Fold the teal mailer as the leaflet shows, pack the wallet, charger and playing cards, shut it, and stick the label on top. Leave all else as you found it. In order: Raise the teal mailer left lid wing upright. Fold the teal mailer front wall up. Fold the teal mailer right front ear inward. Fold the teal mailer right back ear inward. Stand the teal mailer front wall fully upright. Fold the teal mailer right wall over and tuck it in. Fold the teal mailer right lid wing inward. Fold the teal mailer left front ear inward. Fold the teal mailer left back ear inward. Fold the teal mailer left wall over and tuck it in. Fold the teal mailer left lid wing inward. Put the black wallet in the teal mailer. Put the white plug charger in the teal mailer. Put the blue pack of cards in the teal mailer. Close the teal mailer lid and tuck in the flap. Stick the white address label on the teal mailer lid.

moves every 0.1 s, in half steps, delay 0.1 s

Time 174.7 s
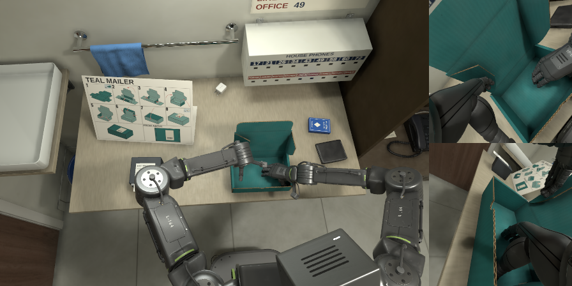C568 R556810336504600499412504548081t513493603i518589604m503590605r489590602l477587586e632723305 L522779342500594466499466406081t513531589i518389589m503391591r490389588l474395570e455710303

L523506535500474500500m502498499e543488523
Rm499508501 L510504519500488500500e521488512
L494498495500510500500i500500501m502497499
Rt496494497 L478496476500528500500
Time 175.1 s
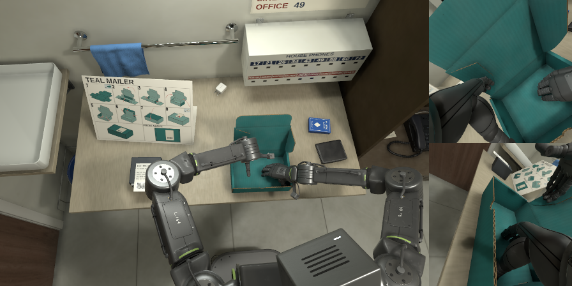C568 R556810336504600499412504548081t513493603i518589604m503590606r489590602l477587586e632723305 L524780345502594466505466406081t513531589i518389589m503390591r490389588l474395570e459708306

L467494467500542500500
L460492469500548500500i500501500m501497498
L457492477500550500500
Rm499508499 L458494485500550500500
